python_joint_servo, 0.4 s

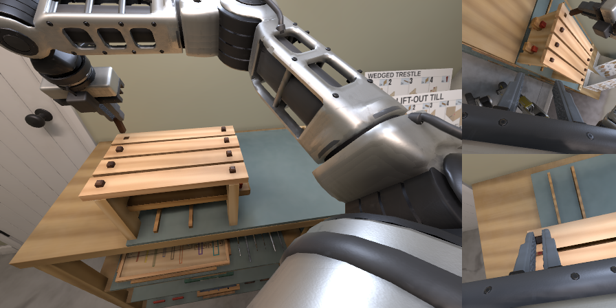R joints 111 15 -100 76 81 -92 92, 571 -95 265, 42 -27 -87, -55 -84 0, 11. L joints 96 61 -70 103 -57 77 -149, 436 162 326, 13 -68 -72, -33 -72 62, 44. Torso joints 458. Base. Camera 104 -56 460, 57 -51 -64, -66 -75 0
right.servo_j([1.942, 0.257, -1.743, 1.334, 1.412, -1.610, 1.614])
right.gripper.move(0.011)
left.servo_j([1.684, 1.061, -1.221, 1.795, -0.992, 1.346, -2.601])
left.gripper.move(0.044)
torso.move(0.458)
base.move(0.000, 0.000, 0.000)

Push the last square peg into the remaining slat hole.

right.servo_j([1.893, 0.298, -1.754, 1.414, 1.364, -1.556, 1.684])
right.gripper.move(0.000)
